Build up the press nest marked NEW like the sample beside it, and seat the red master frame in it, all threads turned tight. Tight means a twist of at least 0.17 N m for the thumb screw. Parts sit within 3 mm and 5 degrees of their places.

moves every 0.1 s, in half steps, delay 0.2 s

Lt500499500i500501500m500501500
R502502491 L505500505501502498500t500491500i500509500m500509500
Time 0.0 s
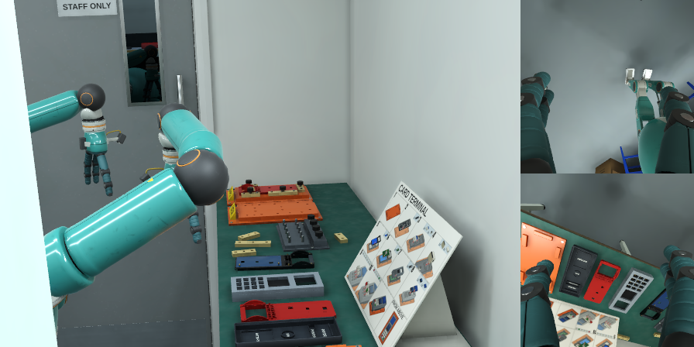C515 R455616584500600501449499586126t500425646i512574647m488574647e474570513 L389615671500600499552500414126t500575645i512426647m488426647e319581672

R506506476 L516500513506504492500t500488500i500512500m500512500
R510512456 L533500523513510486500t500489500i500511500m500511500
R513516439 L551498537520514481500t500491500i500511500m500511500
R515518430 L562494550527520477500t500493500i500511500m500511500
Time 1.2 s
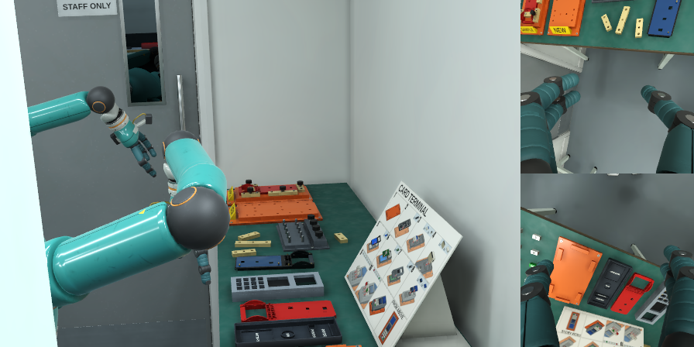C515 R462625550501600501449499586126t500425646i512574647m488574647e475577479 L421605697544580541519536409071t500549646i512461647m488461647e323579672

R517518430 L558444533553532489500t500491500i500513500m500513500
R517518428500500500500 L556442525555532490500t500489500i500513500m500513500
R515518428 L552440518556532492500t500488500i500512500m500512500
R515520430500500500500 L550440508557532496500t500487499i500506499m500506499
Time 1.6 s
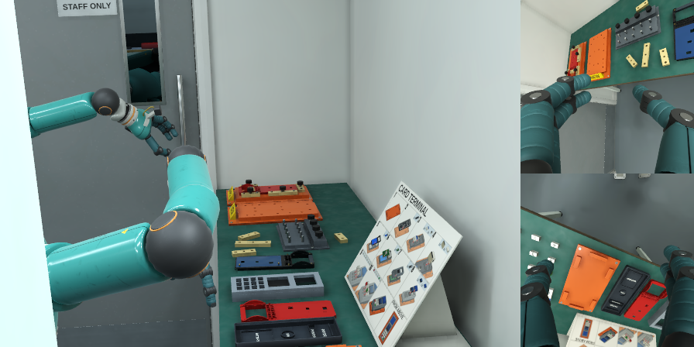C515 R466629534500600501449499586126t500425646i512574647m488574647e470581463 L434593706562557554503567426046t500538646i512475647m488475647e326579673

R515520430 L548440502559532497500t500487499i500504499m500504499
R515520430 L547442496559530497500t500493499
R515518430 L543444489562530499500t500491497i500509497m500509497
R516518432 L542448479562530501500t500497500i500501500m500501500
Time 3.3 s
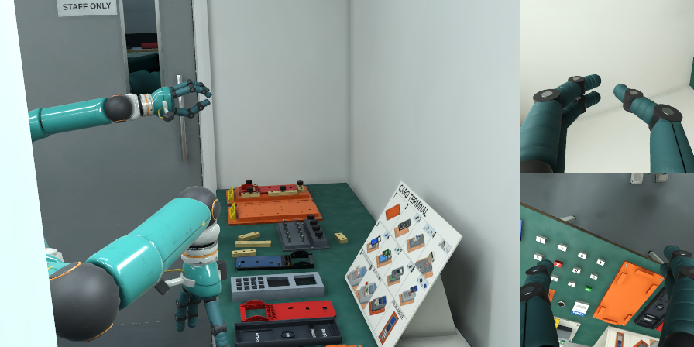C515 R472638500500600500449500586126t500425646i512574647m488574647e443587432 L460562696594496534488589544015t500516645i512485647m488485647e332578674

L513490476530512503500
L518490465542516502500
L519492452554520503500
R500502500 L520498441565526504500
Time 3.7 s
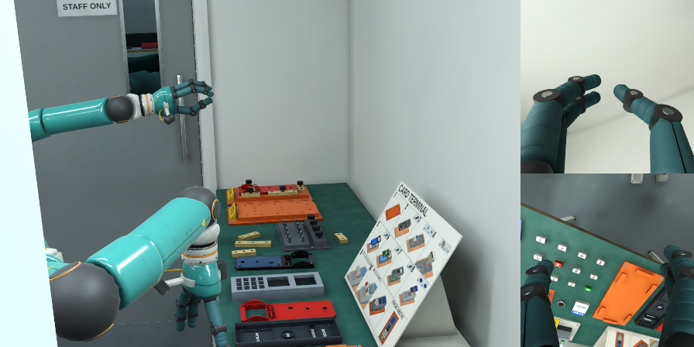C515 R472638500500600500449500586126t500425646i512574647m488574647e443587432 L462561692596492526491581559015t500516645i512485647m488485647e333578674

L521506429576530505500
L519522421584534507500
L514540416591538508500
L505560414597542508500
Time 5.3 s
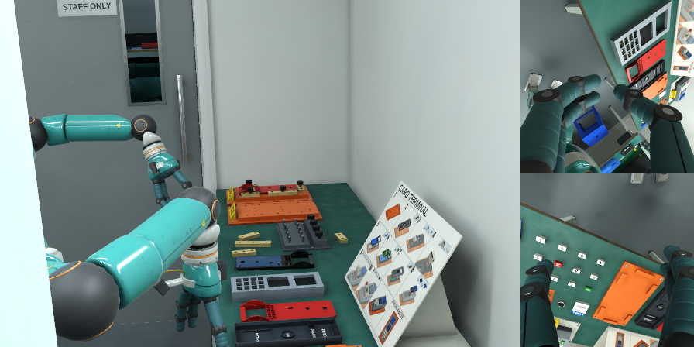C515 R472638500500600500449500586126t500425646i512574647m488574647e443586432 L441630663537588470579453460015t500516645i512484647m488484647e345579675

L446530555535532530500
L456518546527524526500
L468510535519518520500e507508502
L479506524514512513500e505508503
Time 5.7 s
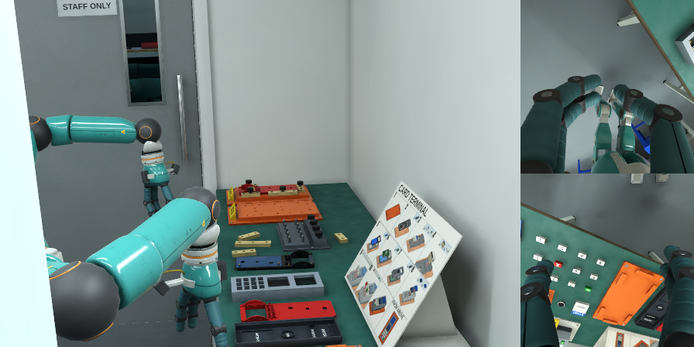C515 R472638500500600500449500586126t500425646i512574647m488574647e443586432 L427639676509599492571488430015t500516645i512484647m488484647e348579675

Re502506500 L488504511
hold
L500500500
L502498500500500500500
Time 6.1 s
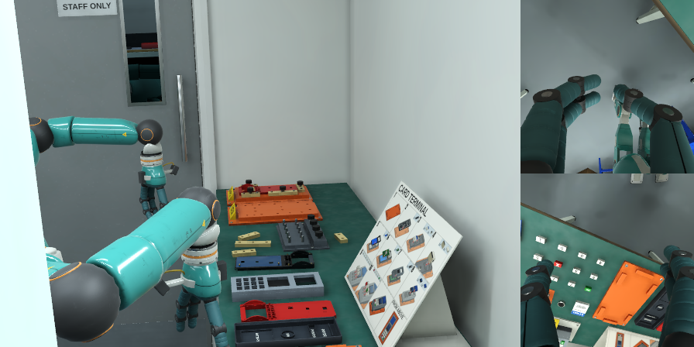C515 R472638500500600501449500586126t500425646i512574647m488574647e443587432 L423641680500600500566500425015t500516645i512484647m488484647e349580675

hold
hold
B501502499
B502505497
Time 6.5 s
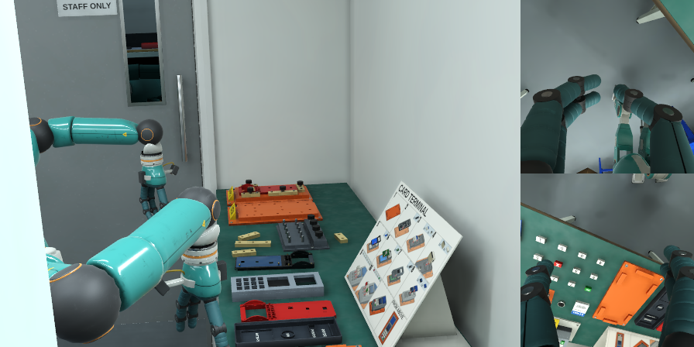C515 R472638500500600501449500586126t500425646i512574647m488574647e443587432 L423640680500600500566500425015t500516645i512484647m488484647e349580675

B504507495
L499502502 B505510493
B506512492
B507514490
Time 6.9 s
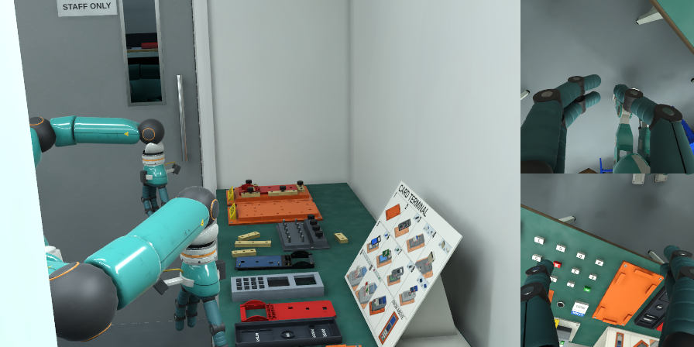C515 R472638502500600501450499587126t500425646i512574647m488574647e442587434 L425640682500600500565500424015t500516645i512484647m488484647e351580678

B508517488
B510519487
B511521486
B512523484
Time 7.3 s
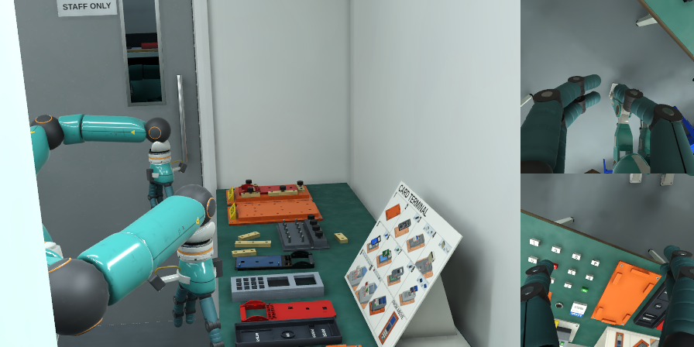C515 R470638505500600501453499588126t500425646i512574647m488574647e439587438 L429640687500600500562500422015t500516645i512484647m488484647e354580684

B513525482
B514527481
B514529481
B515531480
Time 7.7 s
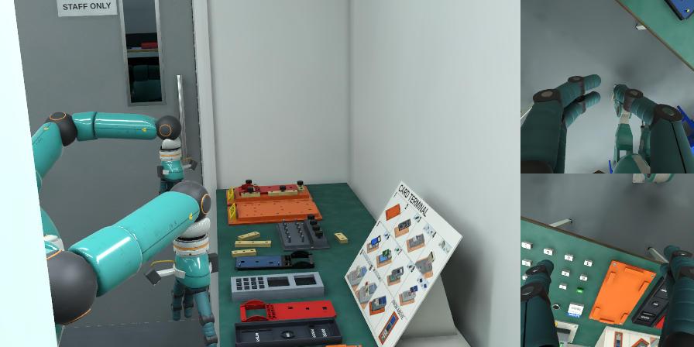C515 R468638511500600501457499590126t500425646i512574647m488574647e433587445 L435640695500600500559500419015t500516645i512484647m488484647e360580695

B517532478
B518533476
B518535476
B518536475
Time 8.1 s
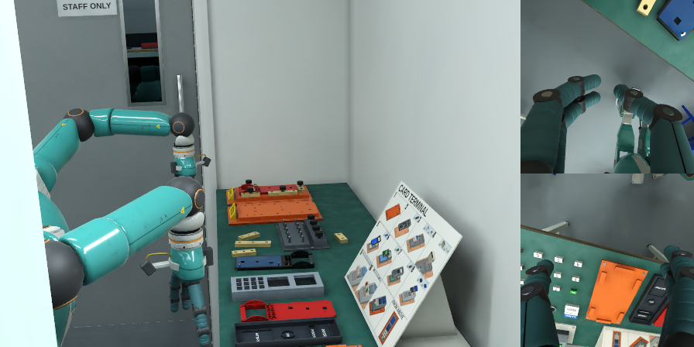C515 R464638520500600501464500593126t500425646i512574647m488574647e424587458 L446640706500600500552500415015t500516645i512484647m488484647e372580713

B519537475
B520538474
B520539473
B520539473
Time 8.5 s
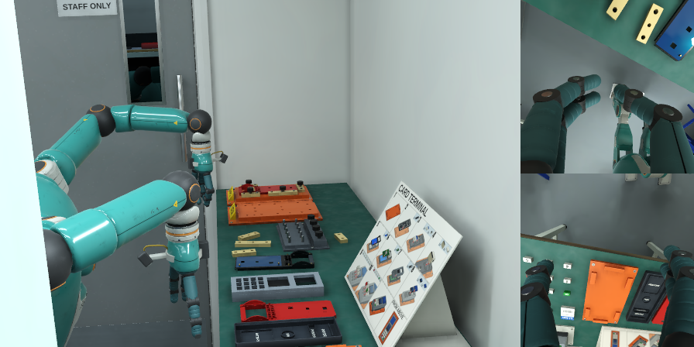C515 R462638529500600501470499595126t500425646i512574647m488574647e419587467 L455640715500600500547500412015t500516645i512484647m488484647e381580725

B520539473
B521540473
B521540472
B521540472
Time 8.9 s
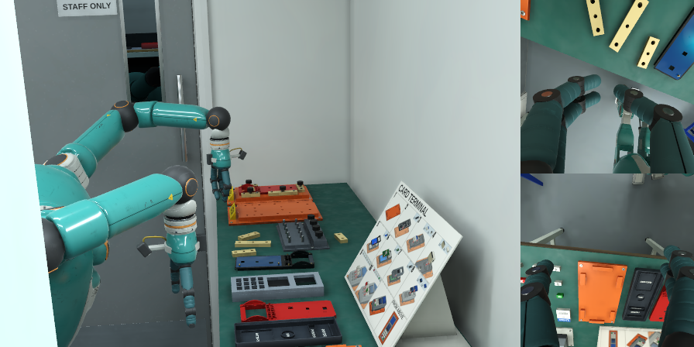C515 R460638539500600501478500598126t500425646i512574647m488574647e412587482 L469640725500600500539500408015t500516645i512484647m488484647e395580741

B521539473
B520539473
B520539473
B520538474
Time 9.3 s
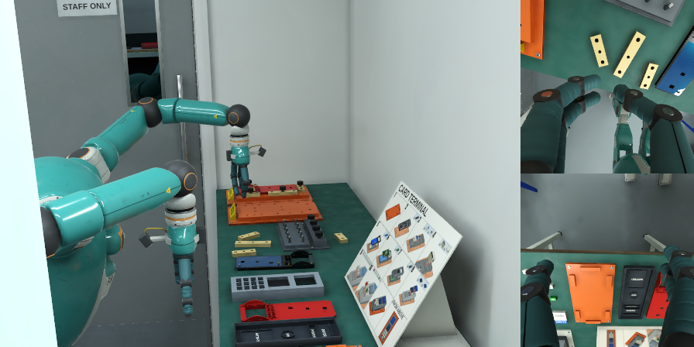C515 R459638550500600501486500599126t500425646i512574647m488574647e406587496 L483640735500600500531500405015t500516645i512484647m488484647e411580757

B519537475
B518536475
B518535476
B518534477
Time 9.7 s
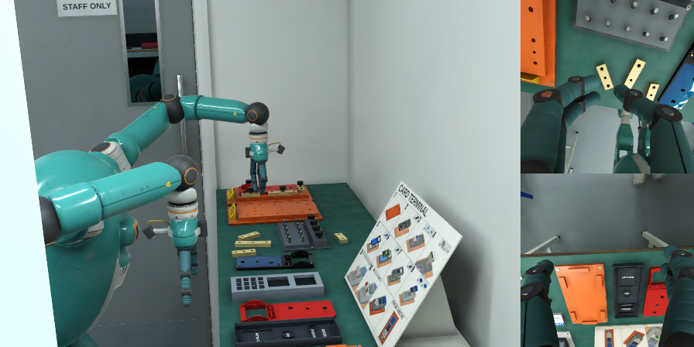C515 R459638560500600500494500600126t500425646i512574647m488574647e402587511 L497641743500600500524500403015t500516645i512484647m488484647e427580770

B517532478
B516531478
B515529480
B514527481
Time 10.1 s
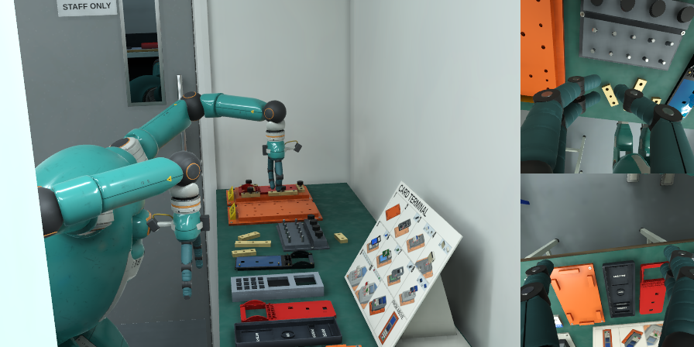C515 R459638569500600500501500600126t500425646i512574647m488574647e399587524 L511641748500600500517500401015t500516645i512484647m488484647e442580781

B513526482
B512524484
B511522486
B510519487
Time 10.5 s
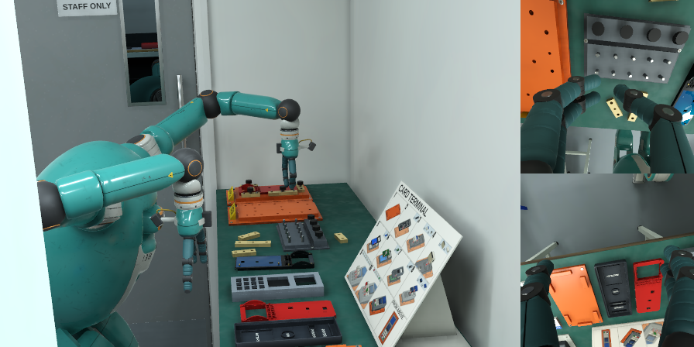C515 R460638576500600500507500600126t500425646i512574647m488574647e397587536 L521640752500600500511500401015t500516645i512484647m488484647e456580789

B508517488
B507515490
B506512491
B505510493
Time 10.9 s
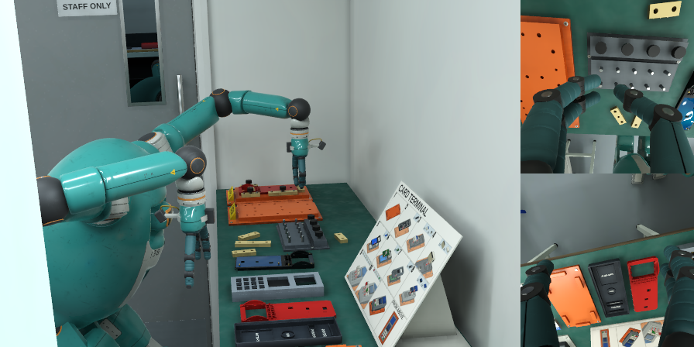C515 R461638581500600500511500599126t500425646i512574647m488574647e397587543 L529641755500600500508500400015t500516645i512484647m488484647e465580794

B504508495
B503505497
hold
hold
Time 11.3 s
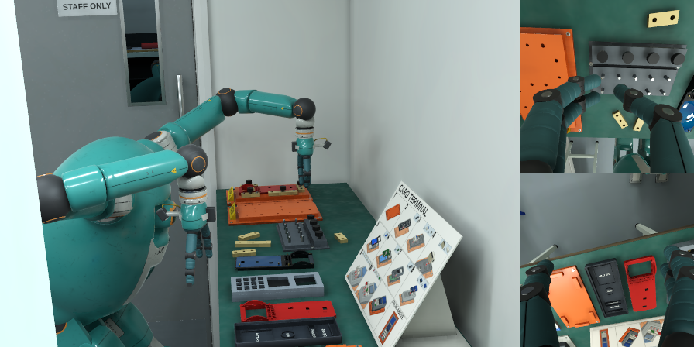C515 R461638584500600500512500599126t500425646i512574647m488574647e396587548 L533641756500600500506500400015t500516645i512484647m488484647e470580797

hold
hold
hold
L494512501502502500500
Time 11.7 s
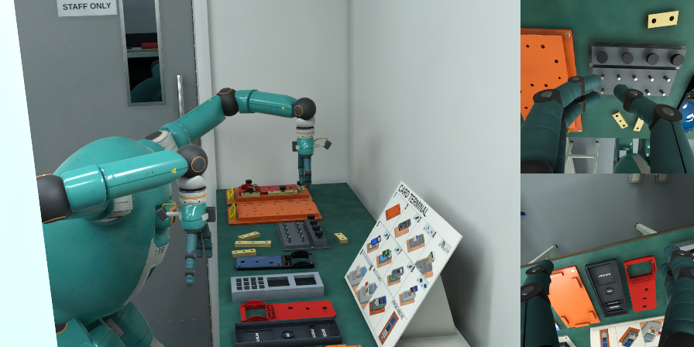C515 R461638584500600500513500599126t500425646i512574647m488574647e396587548 L533640756500600500506500400015t500516645i512484647m488484647e471580797

L488526501501502498500
L478544503503504495500
L472560505505508495500
L466570505505508495500
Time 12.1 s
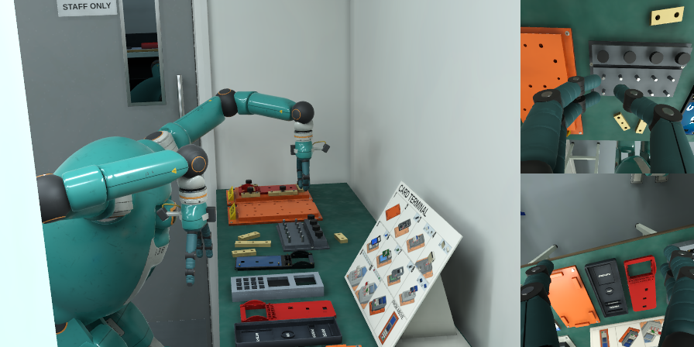C515 R461638584500600500513500599126t500425646i512574647m488574647e396587548 L531644756501600501505501400015t500516645i512484647m488484647e470581798

L466572505505508495500
L472564503505506495500
L480552501503504495500
L490536501501502498500
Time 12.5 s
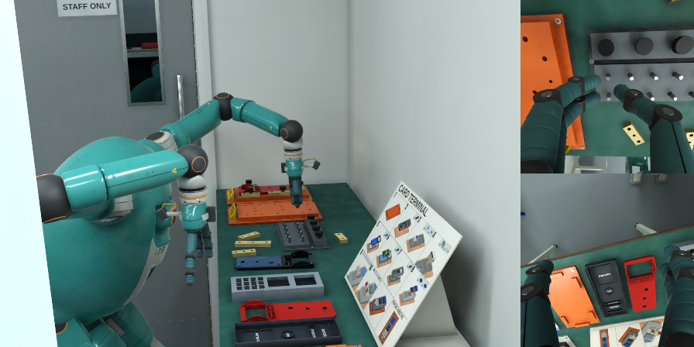C515 R461638584500600500513500599126t500425646i512574647m488574647e396587548 L524659757505600505499505400015t500516645i512484647m488484647e467585803

L496524501
hold
hold
L500500500
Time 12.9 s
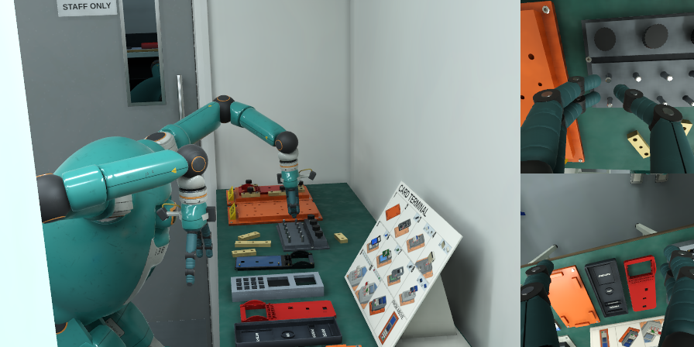C515 R461638584500600500513500599126t500425646i512574647m488574647e396587548 L522666758507600506497506400015t500516645i512484647m488484647e467587804

hold
L500502500
L500512500e505496495
L500522500
L500526500
L500524500
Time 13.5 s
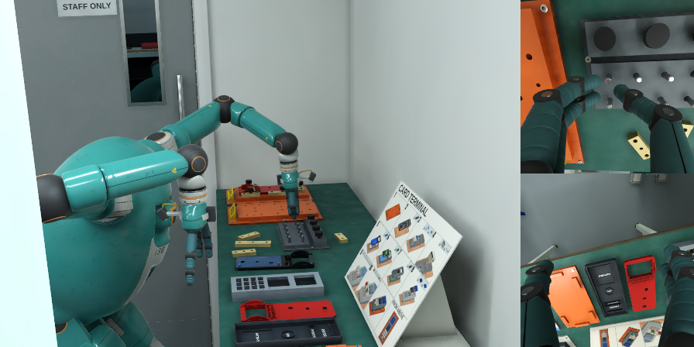C515 R461638584500600500513500599126t500425646i512574647m488574647e396587548 L522668758507600506497506400015t500516645i512484647m488484647e467587803

L500514500
hold
hold
hold
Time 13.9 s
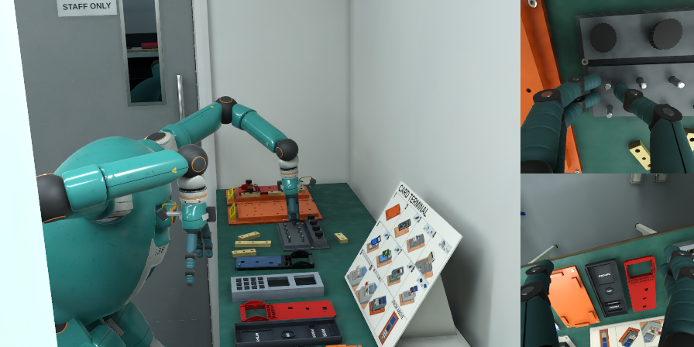C515 R461638584500600500513500599126t500425646i512574647m488574647e396587548 L522672758507600506497506400015t500516645i512484647m488484647e468588803

L500498500t500496500i500504500m500504500
Li500505500m500505500
Lt500495500i500505500m500505500
Lt500495500i500505500m500505500
Lt500496500i500505500m500505500
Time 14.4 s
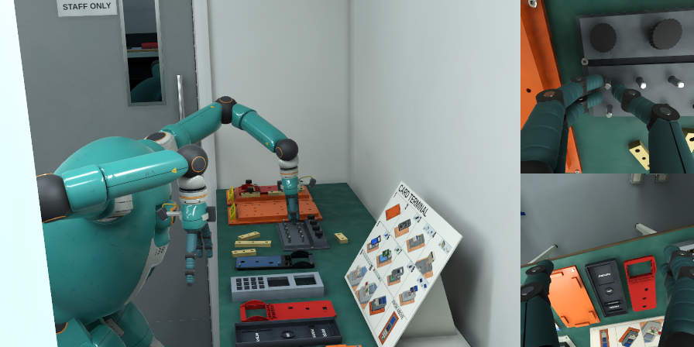C515 R461638584500600500513500599126t500425646i512574647m488574647e396587548 L522672758507600506497506400009t500513645i512488647m488488647e468588803

Lt500496500i500505500m500505500
Lt500499500i500501500m500501500
Lt500497498i500503498m500502498
Lt500494497i500506497m500503498
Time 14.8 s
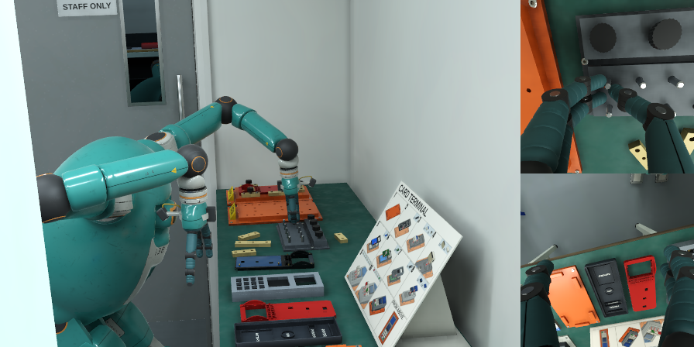C515 R461638584500600500513500599126t500425646i512574647m488574647e396587548 L522672758507600506497506400001t500510646i512491648m488493647e468588803

Lt500492496i500508496m500505497
L500498500
L500484500m500503499
L500466500
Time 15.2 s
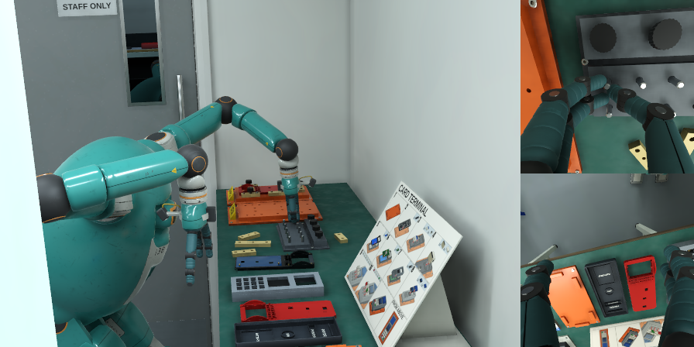C515 R461638584500600500513500599126t500425646i512574647m488574647e396587548 L522672758507600506497506400000t500508644i512491647m488496645e468588803

L497448505
L489442513
L472458534502496500500
L454482555502492500500
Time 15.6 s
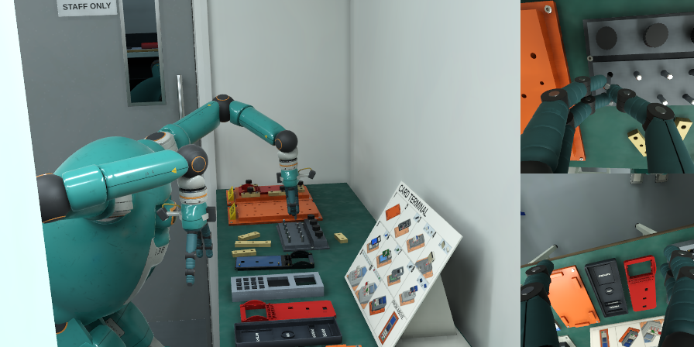C515 R461638584500600500513500599126t500425646i512574647m488574647e396587548 L522663758507600506497506400000t500508644i512491647m488497644e466586804

L442494573500488500500
L436498582500486498500
L431498586502486500500
L431500584502488500500
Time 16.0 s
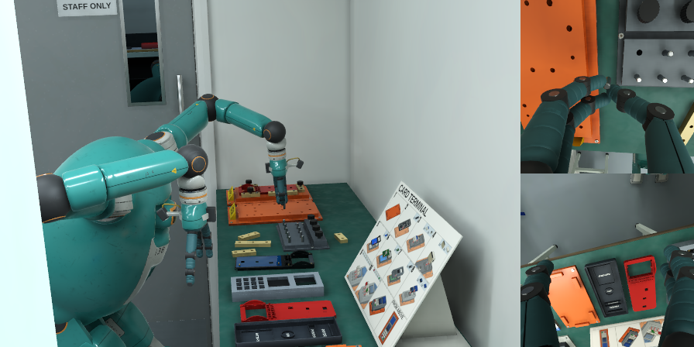C515 R461638584500600500513499599126t500425646i512574647m488574647e396587548 L511659771507600506504506400000t500508644i512491647m488497644e453587812

L431500584502488500500e393528527
L431500586502486500500e391530519
L432500583502488500500
L432500581502488501500
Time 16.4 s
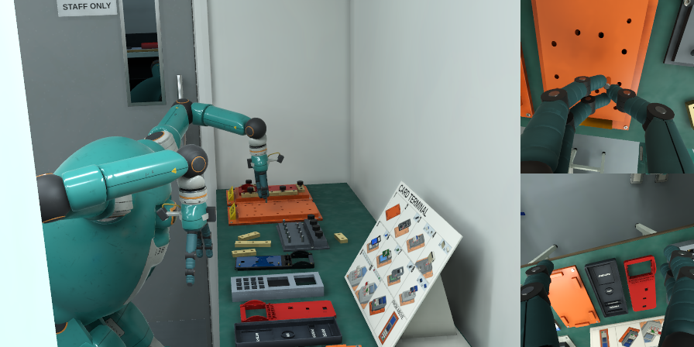C515 R461638584500600501513499599126t500425646i512574647m488574647e396587548 L496659789508599508514506401000t500508644i512491647m488497644e430591820

L440498573502488501500
L452502562502490500500
L467514541500494500500e459516494
L481528523500496502500
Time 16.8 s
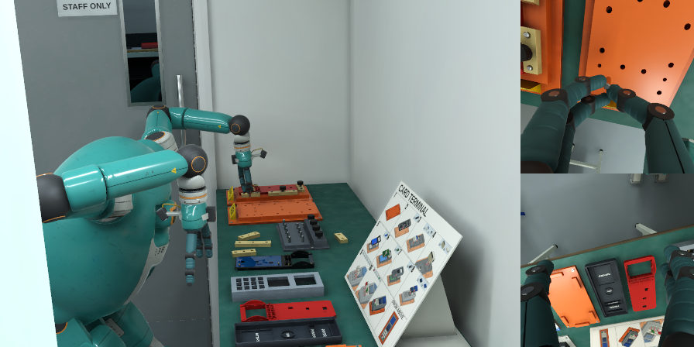C515 R461638584500600500513499599126t500425646i512574647m488574647e396587548 L482659805507599509522507403000t500508644i512491647m488497644e409596820

L492530510
L497526503
L500516500
hold
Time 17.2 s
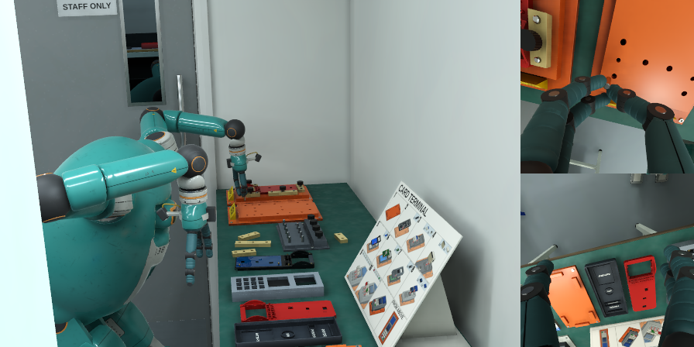C515 R461638584500600500513500599126t500425646i512574647m488574647e396587548 L479665810507599509525507403000t500508644i512491647m488497644e402597820

hold
Lt500495498i500509496
L500500498500502500500
L501502496500508498500
L502504493500516498500
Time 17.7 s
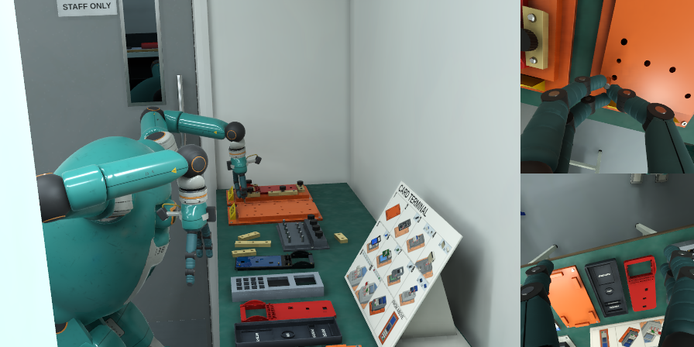C515 R461638584500600500513500599126t500425646i512574647m488574647e396587548 L479666810507599510525508403000t500508644i512491647m488497644e403597820

L502506493501520498500
L502508493501518498500
L500506494500510500500
L498506499500504500500
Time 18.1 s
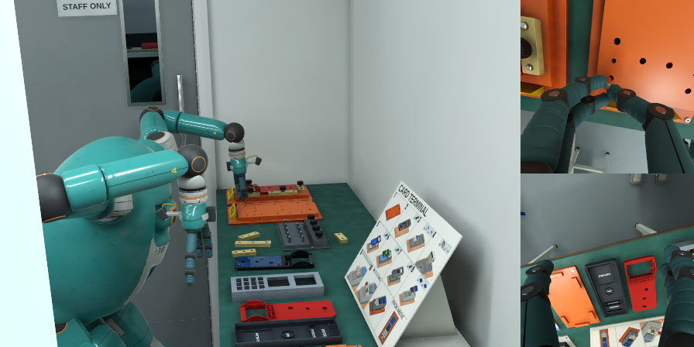C515 R461638584500600500513500599126t500425646i512574647m488574647e396587548 L479667809509599509515508401000t500508644i512491647m488497644e402597819

L498506500
L498506500
L500506498
L500506500e500506500
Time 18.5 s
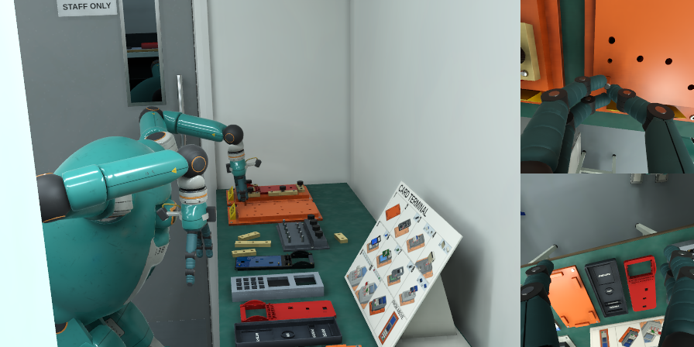C515 R461638584500600500513500599126t500425646i512574647m488574647e396587548 L479668808510599509510508401000t500508644i512491647m488497644e402597819

hold
hold
hold
hold
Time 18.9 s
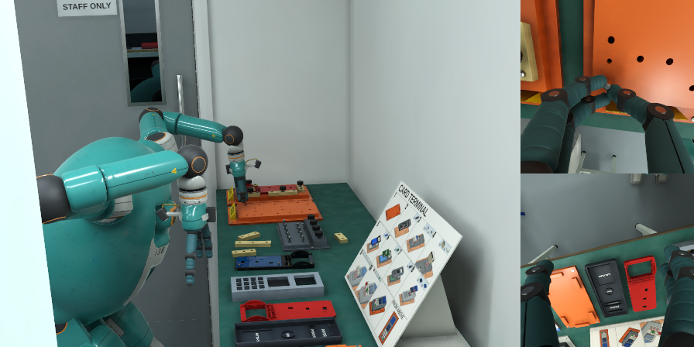C515 R461638584500600500513499599126t500425646i512574647m488574647e396587548 L479669808510599509510508401000t500508644i512492646m488497644e402598819

L500502500t500496499i500506498
L500500500t500499500i500502499m500501500
L500498500t500501500i500499500m500499500
L502494500t500502500i500498500m500497500
L501482498t500503500i500497500m500496500
L503470495t500504499i500496499m500495500
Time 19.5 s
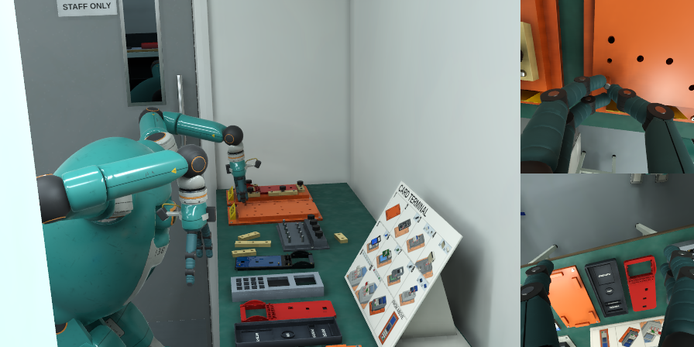C515 R461638584500600500513500599126t500425646i512574647m488574647e396587548 L479669808510599509510508401000t500509645i512490647m488497644e402598819

L513472478t500505500i500496500m500492501
L528482458498504500500t500505501m500492502
L543494433499506502500m500493502e569492511
L555500416499506502500i500499500e593486509
